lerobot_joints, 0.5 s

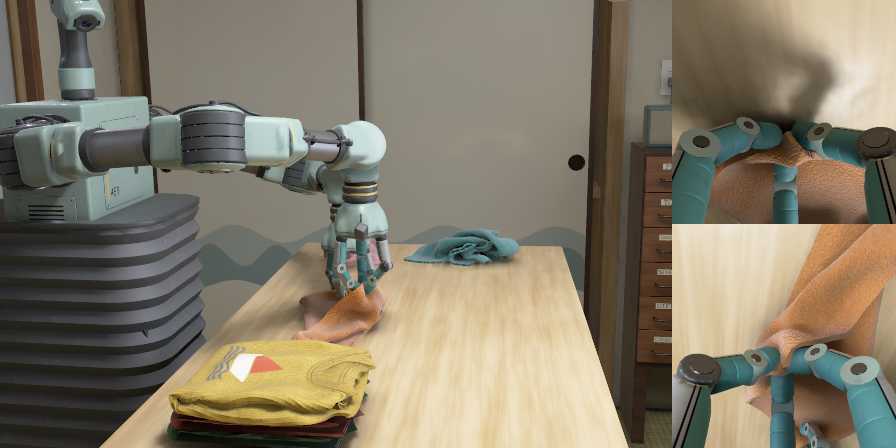R joints 97 18 -103 77 -111 97 48, 574 -85 904, 0 0 -100, -94 34 0, 5, tips 0 -12 144, 7 4 143, -10 4 143. L joints 71 25 -75 94 -143 115 48, 511 90 832, -1 -7 -100, 94 35 -3, 8, tips 0 15 143, 10 -5 141, -9 -4 141. Torso joints 323. Base. Camera 803 -1415 1290, -20 96 -20, 98 19 -3
{"right_j1.pos": 96.7, "right_j2.pos": 18.0, "right_j3.pos": -102.8, "right_j4.pos": 76.8, "right_j5.pos": -110.9, "right_j6.pos": 97.0, "right_j7.pos": 47.7, "right_grip.pos": 3, "right_thumb_x.pos": 0.0, "right_thumb_y.pos": -11.5, "right_thumb_z.pos": 144.1, "right_index_x.pos": 7.2, "right_index_y.pos": 4.4, "right_index_z.pos": 142.7, "right_middle_x.pos": -10.2, "right_middle_y.pos": 4.4, "right_middle_z.pos": 143.5, "left_j1.pos": 71.1, "left_j2.pos": 25.1, "left_j3.pos": -75.1, "left_j4.pos": 94.0, "left_j5.pos": -143.4, "left_j6.pos": 115.4, "left_j7.pos": 47.6, "left_grip.pos": 6, "left_thumb_x.pos": 0.0, "left_thumb_y.pos": 15.3, "left_thumb_z.pos": 142.9, "left_index_x.pos": 10.0, "left_index_y.pos": -4.9, "left_index_z.pos": 141.1, "left_middle_x.pos": -9.3, "left_middle_y.pos": -4.0, "left_middle_z.pos": 141.0, "t1.pos": 322.6, "forward.pos": 0.0, "left.pos": 0.0, "turn_left.pos": 0.0}

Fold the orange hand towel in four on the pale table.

{"right_j1.pos": 96.7, "right_j2.pos": 18.0, "right_j3.pos": -102.8, "right_j4.pos": 76.6, "right_j5.pos": -110.9, "right_j6.pos": 97.0, "right_j7.pos": 47.6, "right_grip.pos": 5, "right_thumb_x.pos": 0.0, "right_thumb_y.pos": 6.2, "right_thumb_z.pos": 133.4, "right_index_x.pos": -13.2, "right_index_y.pos": -7.9, "right_index_z.pos": 126.8, "right_middle_x.pos": 12.3, "right_middle_y.pos": -7.0, "right_middle_z.pos": 127.5, "left_j1.pos": 70.3, "left_j2.pos": 25.0, "left_j3.pos": -74.3, "left_j4.pos": 93.7, "left_j5.pos": -143.0, "left_j6.pos": 114.6, "left_j7.pos": 47.7, "left_grip.pos": 0, "left_thumb_x.pos": 0.0, "left_thumb_y.pos": 2.0, "left_thumb_z.pos": 138.1, "left_index_x.pos": -4.8, "left_index_y.pos": 3.1, "left_index_z.pos": 133.4, "left_middle_x.pos": 5.0, "left_middle_y.pos": 2.5, "left_middle_z.pos": 133.9, "t1.pos": 322.5, "forward.pos": 0.0, "left.pos": -0.1, "turn_left.pos": 0.0}
